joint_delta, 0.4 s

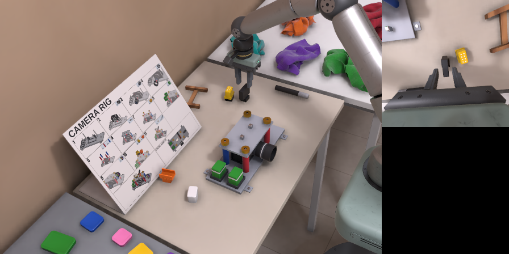R joints 30 45 19 83 -17 55 85, 613 -179 80, -1 0 -100, 100 -2 -1, 34. Torso joints 486. Base. Camera -24 941 1063, 47 -57 -68, -83 -55 -10

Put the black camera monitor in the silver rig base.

R495519491506496475502500 B500500500
